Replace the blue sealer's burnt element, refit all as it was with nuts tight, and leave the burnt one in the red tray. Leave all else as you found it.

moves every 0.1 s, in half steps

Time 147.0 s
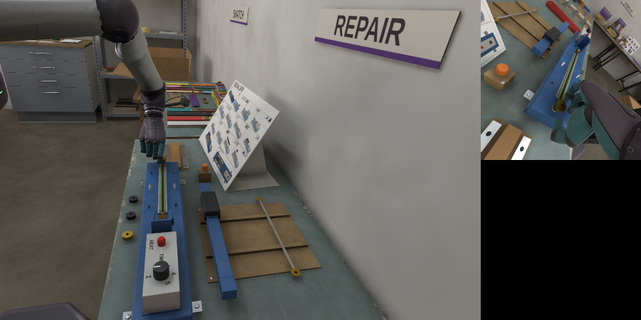C527 R450612453500600500522500403018t516525606i516573608m506543574r490540566l479539560e440508410

R538498514i501495499
R529498484
R520498451
R503498446i500501500
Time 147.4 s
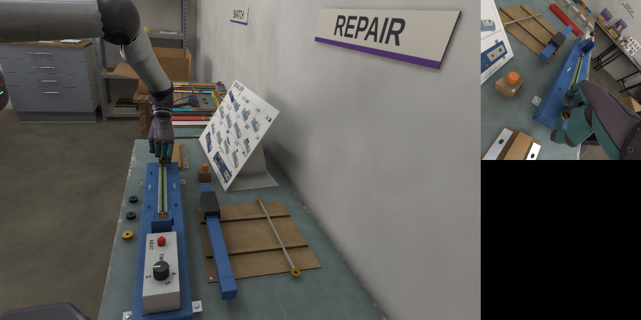C527 R455612452500600500523500403016t517525606i517568607m506543574r490540566l479539560e440508408

R483498467i500501500
R465498488
R455498493
R452500484
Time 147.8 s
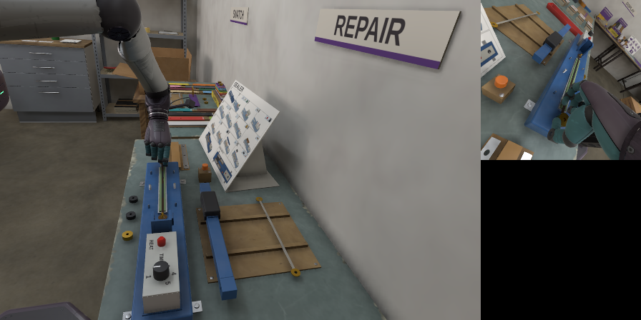C527 R453612449500600500522500403018t522523607i517569608m506543574r490540566l479539560e442506406

R452500482t494502500
R463502506t493504499
R477500539t495504498
R496498548t499502499
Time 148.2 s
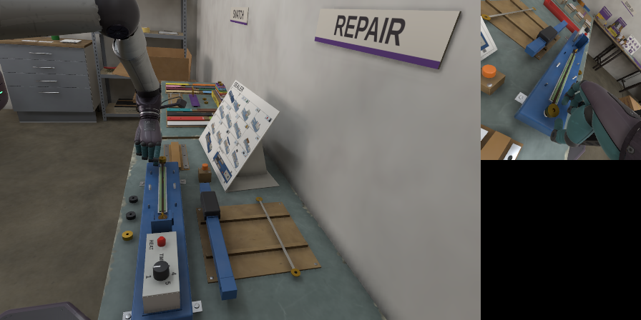C527 R447612448500600500523500403017t516525607i517569608m506543574r490540566l479539560e441506407

R514498529t501500500
R531498507
R540498500i500499500
R530498493e506508489
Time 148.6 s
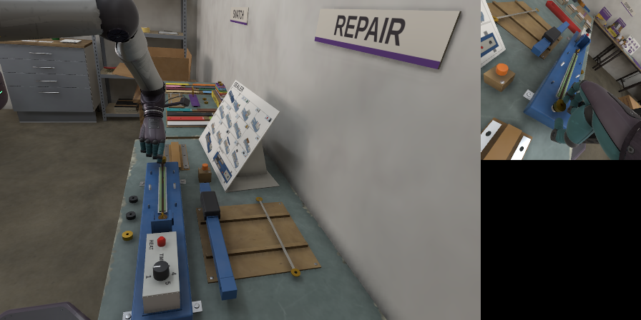C527 R449612453500600500522500403018t516525606i516572608m506543574r490540566l479539560e440507410

R511498483i501496499
R495498481i501495499
hold
Ri500499500
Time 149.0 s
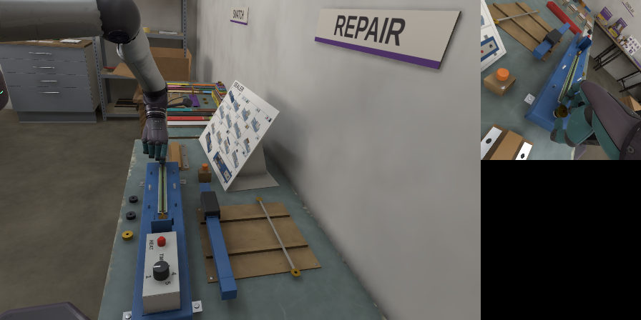C527 R451612451500600500523500403016t517525607i517568608m506543574r490540566l479539560e441508407

R499498496i499501500
hold
Ri500501500
hold
R496498499
R487500504
R480500511
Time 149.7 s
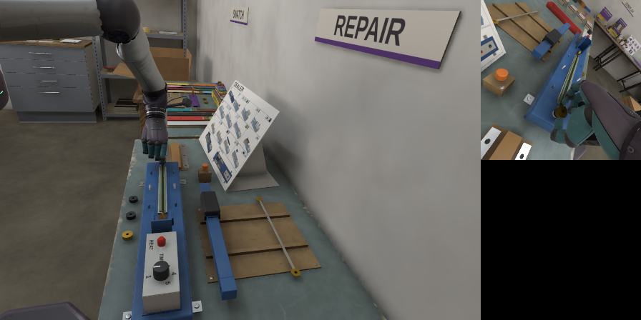C527 R450612451500600500523500403016t517525607i517569608m506543574r490540566l479539560e441507407

R494500513
R516500515
R532500517
R536500514
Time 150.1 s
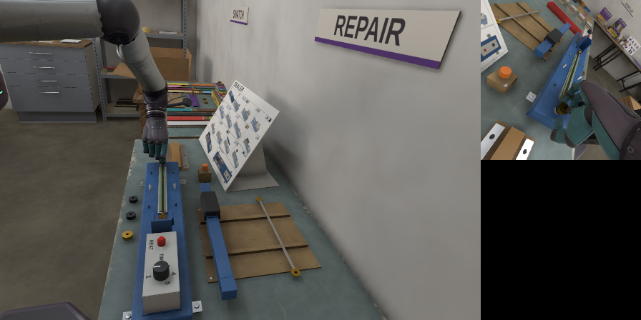C527 R451612453500600500523500403018t517525607i517572608m506543574r490540566l479539560e440509409

R531498485i500496499
R520498453i500496499
R502498448i500499500
R483498467
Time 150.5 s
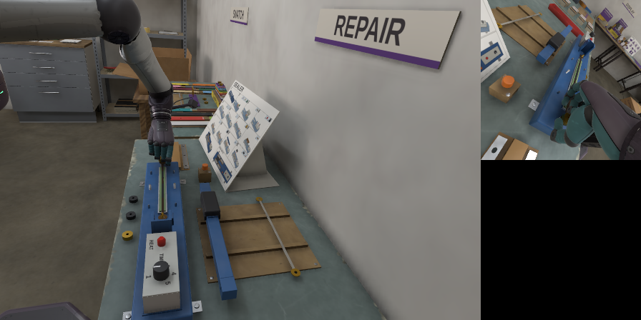C527 R455612449500600500523500403016t517525607i517568608m506543574r490540566l479539560e442508406

R465498488i500501500
R455498493
R450498484
R453500480
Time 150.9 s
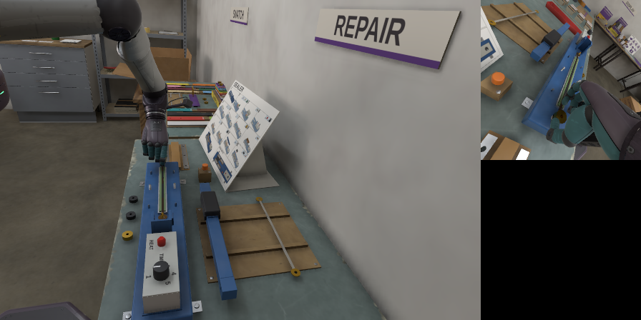C527 R450612449500600500523500403019t523522608i517569608m506543574r490540566l479539560e442506405

R463500504t492504497
R477500539t495504497
R494500548t499501499
R514500529t502500501
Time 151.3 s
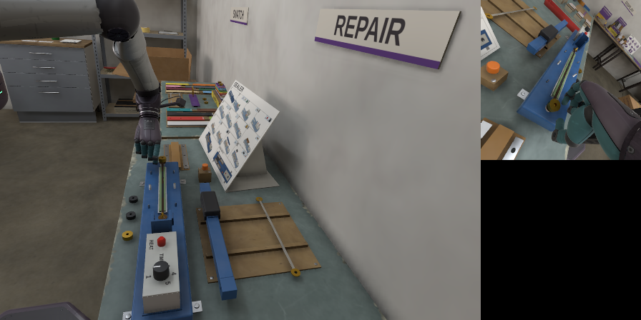C527 R446612452500600500523500403016t515526605i517569608m506543574r490540566l479539560e440507409

R533498507t502499501
R542496503
R545498511
R538498514i501497499
